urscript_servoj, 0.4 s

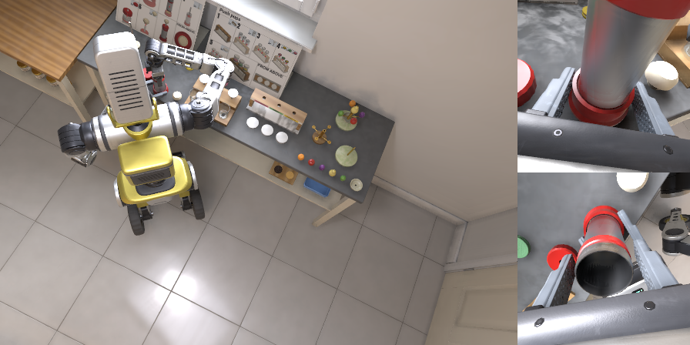R joints 61 34 -67 111 -110 103 161, 395 -116 116, 0 0 -100, -100 2 0, 67. L joints 9 9 -41 95 -124 39 -47, 395 -115 24, 32 -87 -38, -94 -35 0, 65. Torso joints 389. Base. Camera -593 -64 1734, 26 -21 -94, -28 -95 14
servoj([1.0688, 0.5928, -1.1695, 1.9287, -1.9238, 1.8018, 2.8017]) # right
rq_move(100) # right
servoj([0.1544, 0.1572, -0.7222, 1.6637, -2.1650, 0.6825, -0.8255]) # left
rq_move(104) # left
set_torso([0.389])
set_base([0.000, 0.000, 0.0000])

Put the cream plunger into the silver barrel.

servoj([1.0797, 0.5928, -1.1597, 1.9338, -1.9092, 1.8158, 2.8115]) # right
servoj([0.1502, 0.1550, -0.7201, 1.6668, -2.1743, 0.6812, -0.8191]) # left
rq_move(144) # left
set_base([0.000, 0.000, 0.0001])
